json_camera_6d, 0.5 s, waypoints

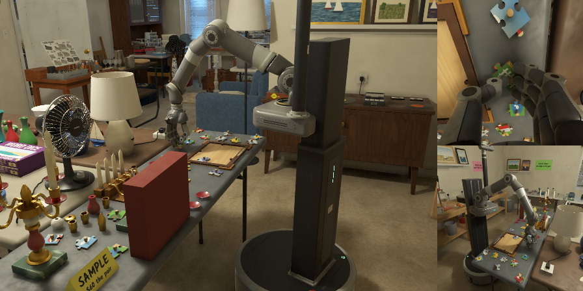R -213 -27 2034, 2 94 34, -86 -16 48, 8, tips 0 -15 176, 30 14 178, 0 16 179, -30 14 178. Base. Camera 722, -2 -94 -34
{"arm": {"position": [-0.213, -0.027, 2.034], "rotation": [-0.504, 0.303, -0.808, -0.863, -0.159, 0.479], "gripper": 0.008, "thumb": [0.000, -0.015, 0.176], "index": [0.030, 0.014, 0.178], "middle": [0.000, 0.016, 0.179], "ring": [-0.030, 0.014, 0.178]}, "base": [0.000, 0.000, 0.000]}

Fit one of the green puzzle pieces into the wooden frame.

{"arm": {"position": [-0.102, -0.048, 2.030], "rotation": [-0.681, 0.262, -0.684, -0.732, -0.217, 0.646], "gripper": 0.000, "thumb": [0.000, -0.013, 0.175], "index": [0.030, 0.013, 0.178], "middle": [0.000, 0.011, 0.177], "ring": [-0.030, 0.014, 0.178]}, "base": [0.000, 0.000, 0.000]}
